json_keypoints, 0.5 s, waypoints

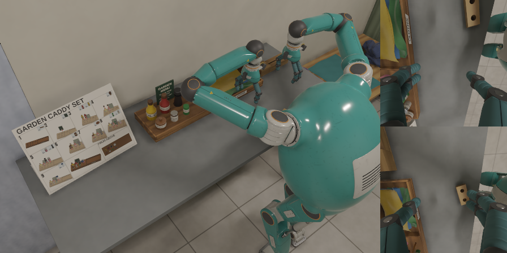R 352 -138 1008, -1 1 -100, -100 -1 1, 90, tips 0 -54 146, 12 52 147, -12 53 147. L 354 99 1009, 0 0 -100, -100 0 0, 90, tips 0 54 146, 12 -52 147, -12 -53 146. Base. Camera -438 971 2074, 55 -39 -74, -58 -81 0
{"right": {"points": [352.8, -139.1, 1128.0, 406.8, -138.1, 1007.6, 297.0, -138.7, 1008.5], "thumb": [0.0, -54.4, 145.7], "index": [11.5, 52.4, 146.6], "middle": [-11.5, 52.7, 146.9]}, "left": {"points": [353.0, 98.8, 1129.1, 298.8, 98.8, 1008.9, 408.3, 98.5, 1009.4], "thumb": [0.0, 53.8, 145.7], "index": [11.5, -52.4, 146.7], "middle": [-11.5, -53.2, 146.4]}, "base": [0.0, 0.0, 0.000]}

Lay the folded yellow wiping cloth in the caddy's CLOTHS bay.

{"right": {"points": [348.3, -139.0, 1129.4, 403.1, -138.1, 1009.3, 292.8, -138.7, 1009.6], "thumb": [0.0, -54.6, 145.7], "index": [11.5, 52.7, 146.6], "middle": [-11.5, 53.1, 146.9]}, "left": {"points": [348.5, 98.9, 1130.6, 294.8, 99.0, 1010.1, 404.4, 98.6, 1011.1], "thumb": [0.0, 53.7, 145.5], "index": [11.5, -52.8, 146.7], "middle": [-11.5, -53.1, 147.1]}, "base": [-111.4, 0.0, 0.001]}
